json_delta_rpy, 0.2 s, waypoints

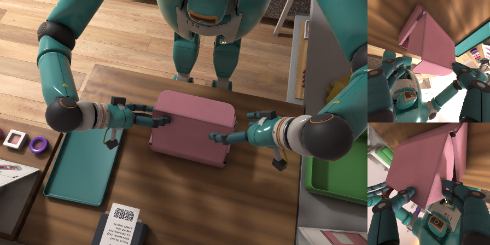R 474 -101 170, -36 69 -62, -44 -72 -54, 56, tips 0 -37 145, 12 36 146, -12 36 147. L 503 98 233, -32 -51 -80, 57 -78 26, 98, tips 0 58 146, 12 -57 147, -12 -57 146. Base. Camera 751 19 817, -39 -6 -92, -14 99 -1

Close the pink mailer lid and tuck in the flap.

{"right": {"position": {"x": -0.2, "y": 0.1, "z": -0.5}, "grip": 0.43, "thumb": {"thumb_x": 0.0, "thumb_y": 1.5, "thumb_z": -0.1}, "index": {"index_x": 0.0, "index_y": 0.4, "index_z": 0.0}, "middle": {"middle_x": 0.0, "middle_y": -0.3, "middle_z": 0.3}}, "left": {"position": {"x": 1.5, "y": 5.2, "z": -27.3}, "rotation": {"roll": -9.8, "pitch": -2.2, "yaw": -12.0}, "thumb": {"thumb_x": 0.0, "thumb_y": 0.4, "thumb_z": -0.2}, "index": {"index_x": 0.0, "index_y": 0.8, "index_z": 0.0}, "middle": {"middle_x": 0.0, "middle_y": 0.3, "middle_z": 0.0}}}
